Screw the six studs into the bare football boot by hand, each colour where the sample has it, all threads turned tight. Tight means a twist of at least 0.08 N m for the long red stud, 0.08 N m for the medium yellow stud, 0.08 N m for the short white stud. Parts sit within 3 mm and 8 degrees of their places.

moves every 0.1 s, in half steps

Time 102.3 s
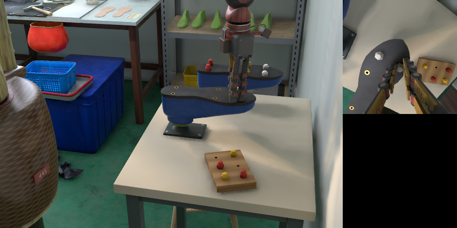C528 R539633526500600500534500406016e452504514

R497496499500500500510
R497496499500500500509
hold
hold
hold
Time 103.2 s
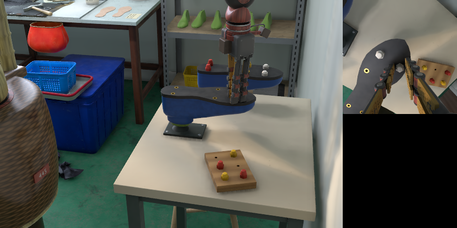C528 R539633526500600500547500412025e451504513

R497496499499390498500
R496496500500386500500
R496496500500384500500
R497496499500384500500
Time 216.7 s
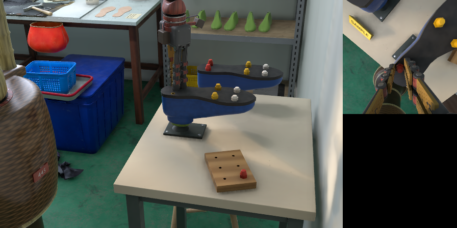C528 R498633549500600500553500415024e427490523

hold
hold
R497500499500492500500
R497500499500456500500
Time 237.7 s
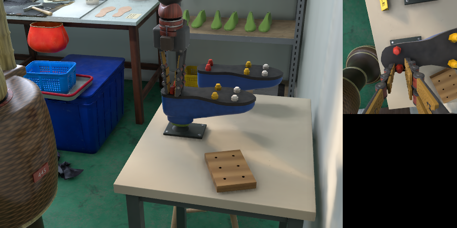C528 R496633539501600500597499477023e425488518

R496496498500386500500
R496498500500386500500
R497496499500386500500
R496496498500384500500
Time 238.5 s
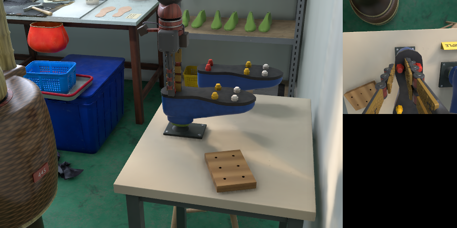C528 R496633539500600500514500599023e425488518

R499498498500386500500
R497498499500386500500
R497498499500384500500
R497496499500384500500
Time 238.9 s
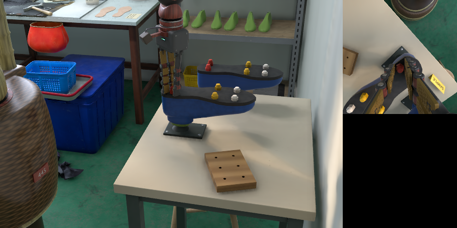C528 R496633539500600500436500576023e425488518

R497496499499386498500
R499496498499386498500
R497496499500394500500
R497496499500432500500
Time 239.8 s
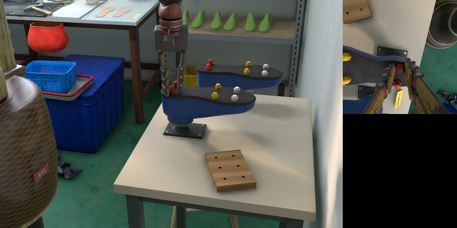C528 R496633539500600500400500504023e425489518

hold
hold
hold
hold
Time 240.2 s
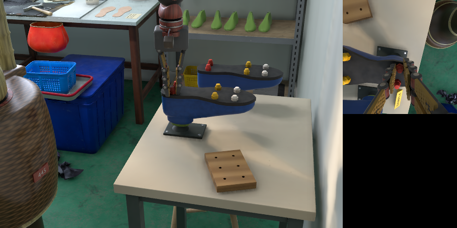C528 R496633539500600500400500504016e426488518

R499496498502508499500
R499494498502546499500
R499494498499588498500
R499494498500610500500
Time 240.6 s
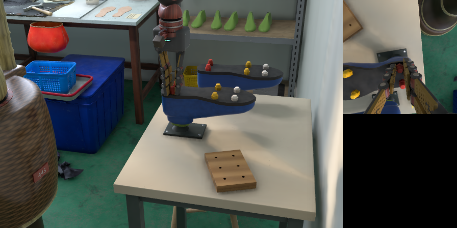C528 R496633539500600500411500545016e426488518

R499494498500614500500
R499494498500614500500
R499494498500614500500
R499494498499616498500
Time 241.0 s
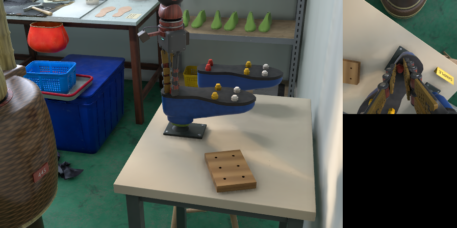C528 R496633539500600500474500596016e426488518

R497494499500616500500
R497494499500614500500
R497494499500614500500
R497494499500616500500
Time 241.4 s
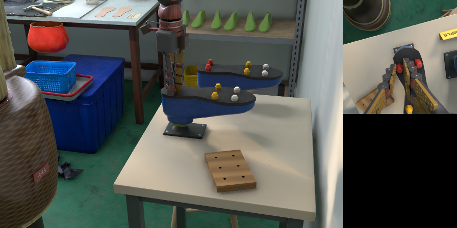C528 R496633539500600500554499584016e425488518

R497494499500616500500
R497494499500614500500
R497494499500616500500
R497494499500616500500
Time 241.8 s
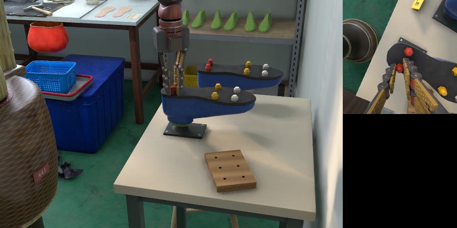C528 R496633539500600500599500517016e425488518

R497494499500616500500
R497494499500616500500
R499494498500616500500
R499494498500614500500
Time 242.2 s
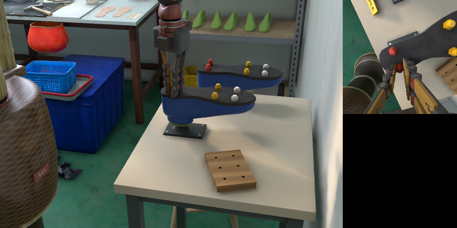C528 R496633539500600500579500438016e425488518

R499494498500608500500
R499494498500570500500
R499494498500528500500
hold
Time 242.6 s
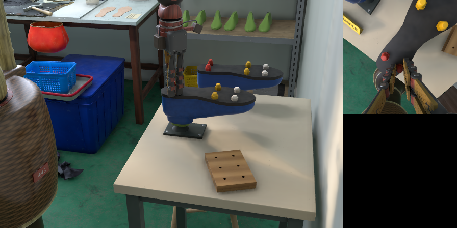C528 R496633539500600500547500412016e425488518

hold
R499494498500500500510
R499494498500500500507
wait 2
R497496499
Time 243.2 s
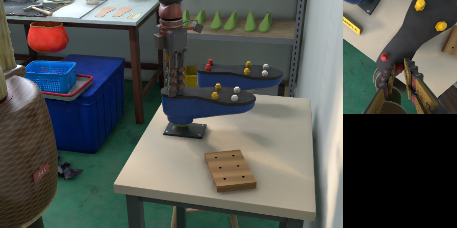C528 R496633539500600500547500412023e425488518

hold
R496498500500492500500
R497496499500454500500
R496496498500412500500
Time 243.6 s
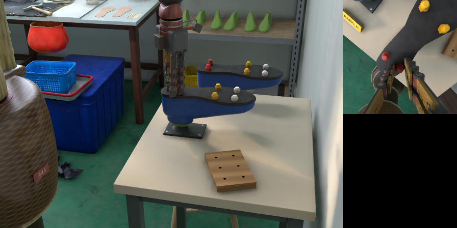C528 R496633539500600500558500419023e426488518

R496496498500390500500
R497498499500386500500
R497496499502384499500
R497496499502384499500
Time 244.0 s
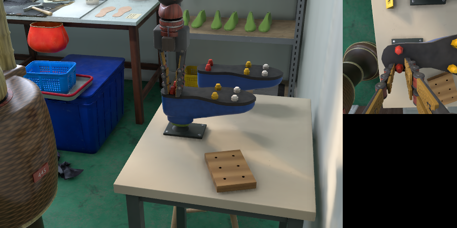C528 R496633539500600500599500487023e425488518

R496496498500386500500
R497498499500386500500
R497496499500384500500
R497496499500384500500
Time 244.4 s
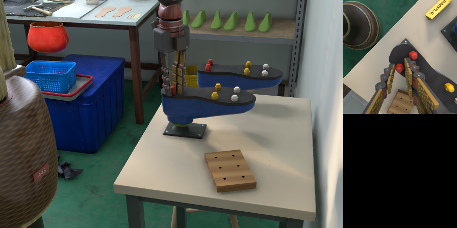C528 R496633539500600500576500565023e425488518

R496496500500384500500
R497496499500386500500
R497496499500386500500
R497498499500386500500
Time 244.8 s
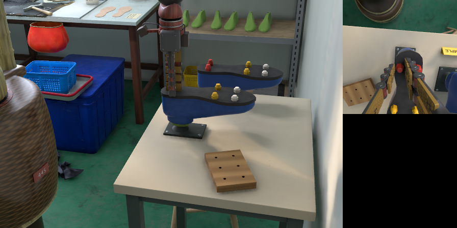C528 R496633539500600500503500600023e425488518

R497498499500384500500
R498496497500384500500
R496496498500386500500
R497496499500386500500
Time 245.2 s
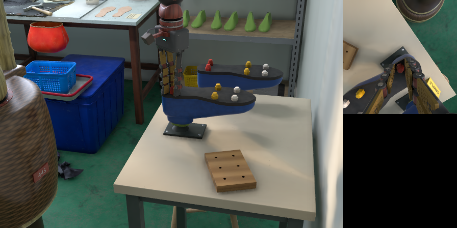C528 R496633539500600500427500569023e425488518

R497496499500384500500
R497496499502392499500
R497496499502432499500
R497496499500474500500
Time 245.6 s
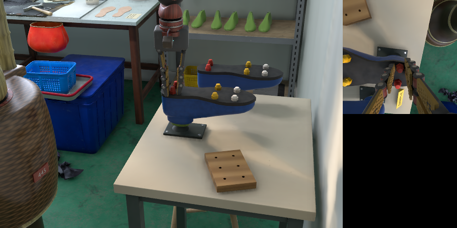C528 R496633539500600501400500505023e425488518

hold
hold
R497498499499500498477
hold
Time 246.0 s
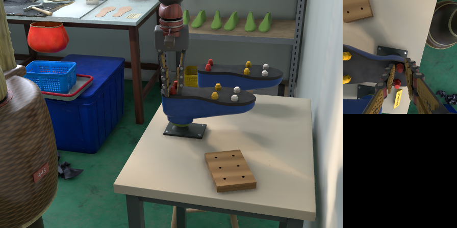C528 R496633539500600500400500503023e425488518

R496496498
hold
hold
hold
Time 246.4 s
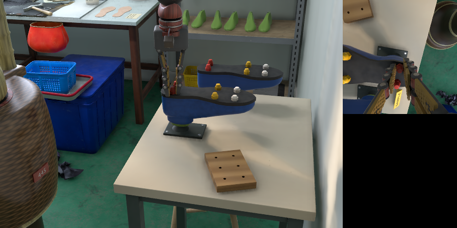C528 R496633539500600500400500503017e425488518

hold
hold
R499496498500526500500
R499496498500570500500
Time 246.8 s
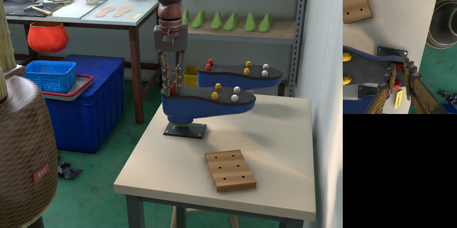C528 R496633539500600500400500509016e425488518

R499496498502602499500
R497496499502614499500
R499496498500616500500
R499496498500616500500
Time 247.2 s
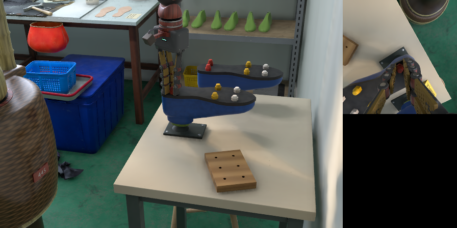C528 R496633539500600500436500577016e425488518

R499496498502616499500
R499496498502616499500
R499496498500614500500
R499496498500614500500
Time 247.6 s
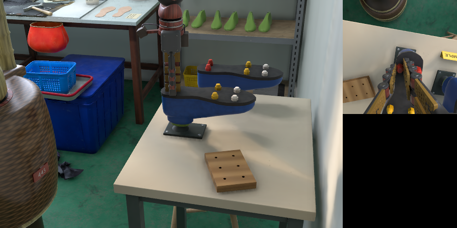C528 R496633539500600500514500599016e425488518

R499496498499616498500
R499496498499616498500
R499496498500614500500
R499496498500614500500
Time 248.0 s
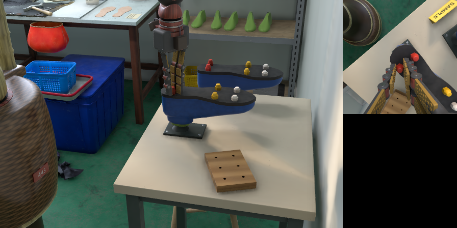C528 R496633539500600500583500556016e425488518

R499496498499616498500
R499496498499616498500
R499496498500614500500
R499496498500614500500
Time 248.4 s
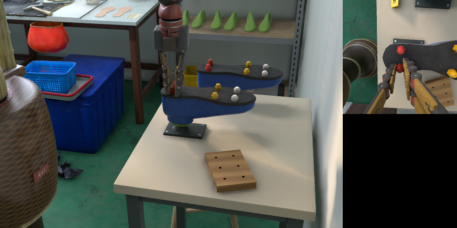C528 R496633539500600501597500475016e426488518

R499496498499616498500
R499496498499616498500
R499496498500590500500
R497496499500544500500
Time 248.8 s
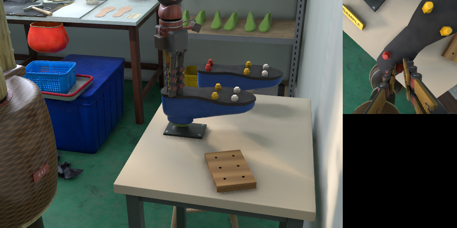C528 R496633539500600501552501415016e425488518

hold
hold
R497496499498500501510
R497496499500500500507
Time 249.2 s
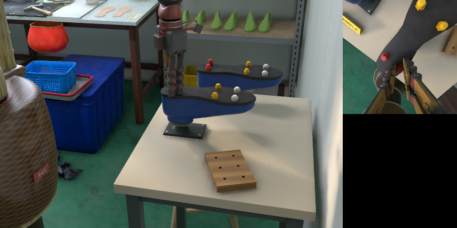C528 R496633539500600500547500412016e425488518

R497496499500500500500
hold
hold
hold
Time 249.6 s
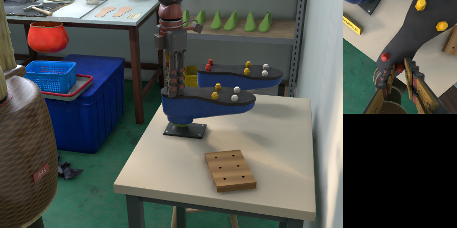C528 R496633539500600500547500412023e425488518

R496496498500492500500
R496496498500456500500
R497496499500416500500
R497496499500394500500
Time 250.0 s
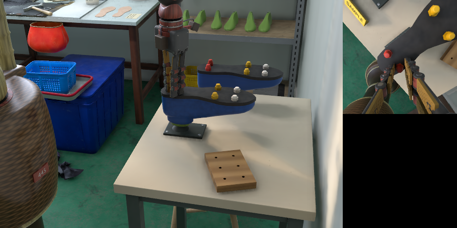C528 R496633539500600500572500431023e425488518

R497496499500390500500
R497498499500388500500
R497498499502388499500
R497496499502390499500
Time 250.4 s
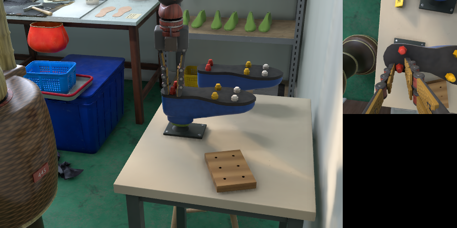C528 R496633539500600500600500504023e425488518

R496496498500390500500
R497498499500390500500
R497498499500390500500
R495498499500390500500
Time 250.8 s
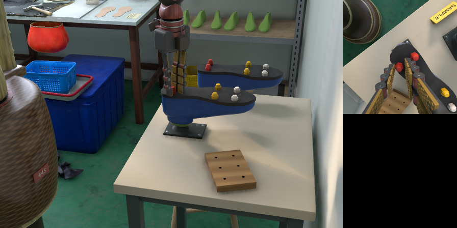C528 R496633539500600500567500575023e425488518

R493496500500388500500
R496498500500388500500
R499498498500390500500
R499498498500390500500
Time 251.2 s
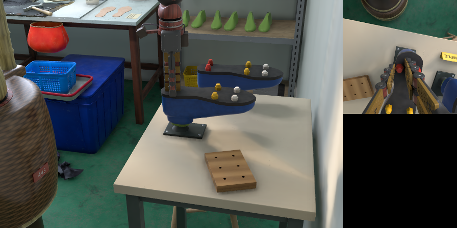C528 R496633539500600500492500600023e425488518

R498498497500388500500
R497498499500388500500
R497498499500390500500
R498498501500390500500
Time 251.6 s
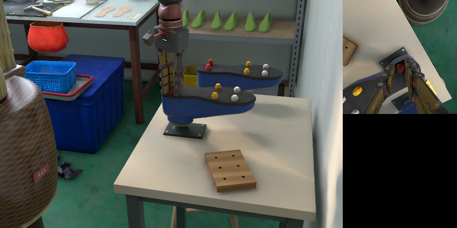C528 R496633539500600500422500563023e425488518

R497498499500390500500
R497498499500390500500
R497498499500388500500
R497498499500388500500
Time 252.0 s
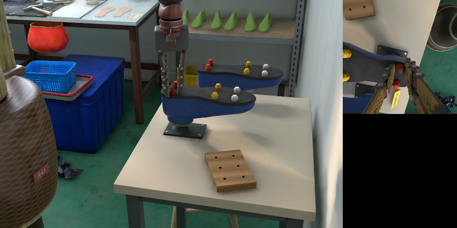C528 R496633539500600500401500487023e425488518

R496498500500390500500
R496498500500390500500
R496498500500396500500
R496498498500434500500
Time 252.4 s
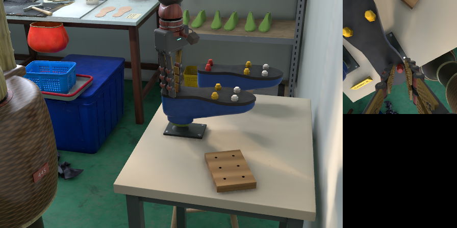C528 R496633539500600500439500421023e425488518

R496498498502474499500
hold
hold
R497498499498502501477
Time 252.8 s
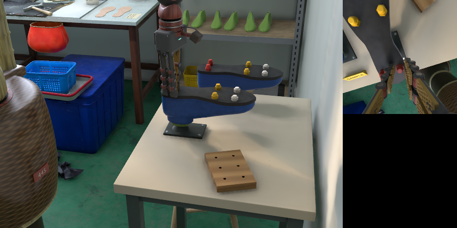C528 R496633539501600501449501414023e425488518

Re515498505
R497498499500500500500
hold
hold
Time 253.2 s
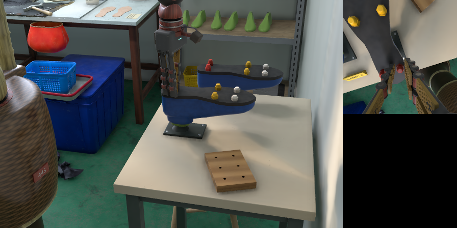C528 R496633539500600500448500414019e426488518

hold
hold
hold
R497498499500508500500
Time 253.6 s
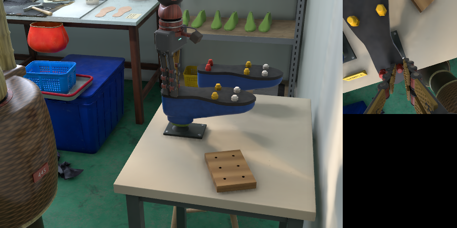C528 R496633539500600500448500414016e426488518

R497498499500546500500
R497498499500588500500
R497498499500610500500
R497498499500614500500
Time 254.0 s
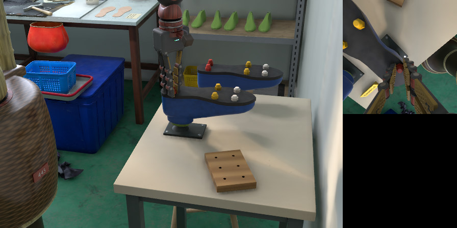C528 R496633539500600500412500452016e426488518

R496498498500616500500
R496498498500616500500
R496498498500616500500
R496498498500616500500
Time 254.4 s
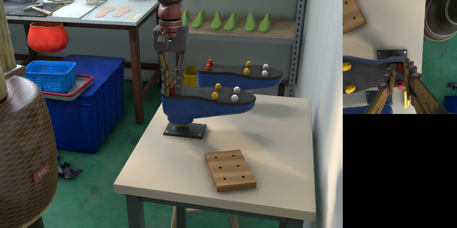C528 R496633539500600500405500532016e426488518

R496498498500616500500
R496498498500616500500
R496498498500616500500
R496498498500616500500
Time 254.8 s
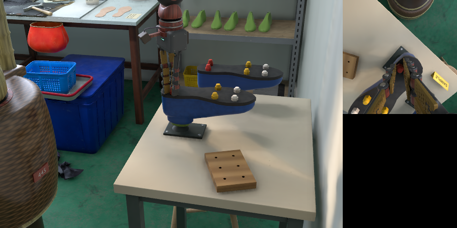C528 R496633539500600500461500592016e426488518

R497498499500616500500
R497498499500616500500
R497498499500616500500
R497498499500616500500
